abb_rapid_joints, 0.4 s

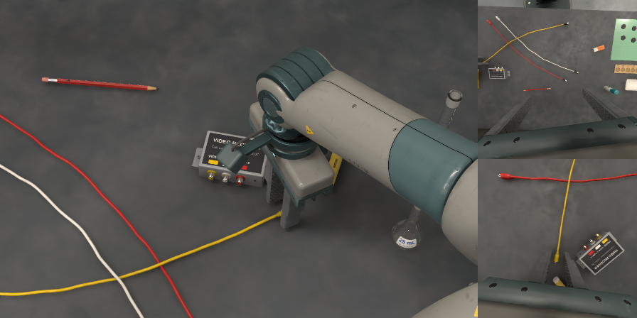R joints 110 60 -123 105 -85 72 -75, 567 -409 23, 0 0 -100, 89 45 0, 30. L joints 117 -2 -110 42 -57 97 -139, 729 -5 304, 0 0 -100, 0 100 0, 128. Torso joints 605. Camera 58 -344 952, 53 0 -85, 1 -100 2
T_ROB_R: MoveAbsJ [109.7,59.8,-123.1,105.1,-84.5,72.4,-75.1], vmax, fine, tool0;
T_ROB_R: g_MoveTo 30.1;
T_ROB_L: MoveAbsJ [117.2,-2.0,-110.1,41.5,-56.9,97.3,-139.2], vmax, fine, tool0;
T_ROB_L: g_MoveTo 128.0;
Set_torso [605.1];

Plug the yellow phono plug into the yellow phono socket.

T_ROB_R: MoveAbsJ [108.9,59.9,-123.2,105.1,-85.2,71.6,-74.9], vmax, fine, tool0;
